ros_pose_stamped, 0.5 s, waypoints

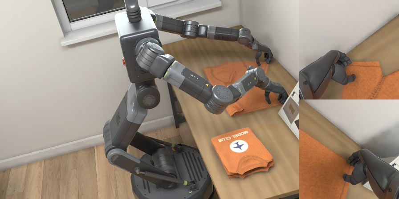R 581 -188 16, 2 1 -100, 100 0 2, 38, tips 15 20 124, 21 73 125, 4 73 126, -12 74 122, -27 76 109. L 678 156 16, 1 0 -100, -100 0 -1, 38, tips 15 -20 124, 21 -73 125, 4 -74 125, -13 -74 121, -27 -76 110. Base. Camera -73 -1500 1174, 3 81 -59, 97 -17 -19
right_pose: {position: {x: 0.5807, y: -0.1884, z: 0.0159}, orientation: {x: 0.706, y: 0.708, z: 0.008, w: 0.003}}
right_gripper: {position: 0.0382}
right_thumb: {thumb_x: 0.0147, thumb_y: 0.0200, thumb_z: 0.1242}
right_index: {index_x: 0.0213, index_y: 0.0731, index_z: 0.1251}
right_middle: {middle_x: 0.0039, middle_y: 0.0733, middle_z: 0.1255}
right_ring: {ring_x: -0.0121, ring_y: 0.0736, ring_z: 0.1219}
right_little: {little_x: -0.0274, little_y: 0.0759, little_z: 0.1095}
left_pose: {position: {x: 0.6776, y: 0.1556, z: 0.0159}, orientation: {x: -0.707, y: 0.707, z: -0.003, w: 0.003}}
left_gripper: {position: 0.0379}
left_thumb: {thumb_x: 0.0151, thumb_y: -0.0202, thumb_z: 0.1245}
left_index: {index_x: 0.0206, index_y: -0.0728, index_z: 0.1253}
left_middle: {middle_x: 0.0036, middle_y: -0.0736, middle_z: 0.1249}
left_ring: {ring_x: -0.0126, ring_y: -0.0739, ring_z: 0.1213}
left_little: {little_x: -0.0272, little_y: -0.0758, little_z: 0.1096}
base: {forward: 0.0000, left: 0.0000, turn_left: 0.000}

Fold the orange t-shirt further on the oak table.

right_pose: {position: {x: 0.5735, y: -0.1885, z: 0.0125}, orientation: {x: 0.706, y: 0.708, z: 0.007, w: 0.003}}
right_gripper: {position: 0.0267}
right_thumb: {thumb_x: 0.0146, thumb_y: 0.0249, thumb_z: 0.1242}
right_index: {index_x: 0.0213, index_y: 0.0672, index_z: 0.1251}
right_middle: {middle_x: 0.0039, middle_y: 0.0650, middle_z: 0.1255}
right_ring: {ring_x: -0.0121, ring_y: 0.0646, ring_z: 0.1220}
right_little: {little_x: -0.0274, little_y: 0.0700, little_z: 0.1095}
left_pose: {position: {x: 0.6715, y: 0.1557, z: 0.0120}, orientation: {x: -0.707, y: 0.707, z: -0.003, w: 0.003}}
left_gripper: {position: 0.0267}
left_thumb: {thumb_x: 0.0147, thumb_y: -0.0265, thumb_z: 0.1245}
left_index: {index_x: 0.0213, index_y: -0.0665, index_z: 0.1252}
left_middle: {middle_x: 0.0036, middle_y: -0.0677, middle_z: 0.1249}
left_ring: {ring_x: -0.0126, ring_y: -0.0679, ring_z: 0.1213}
left_little: {little_x: -0.0272, little_y: -0.0704, little_z: 0.1096}
base: {forward: 0.0002, left: 0.0001, turn_left: 0.000}
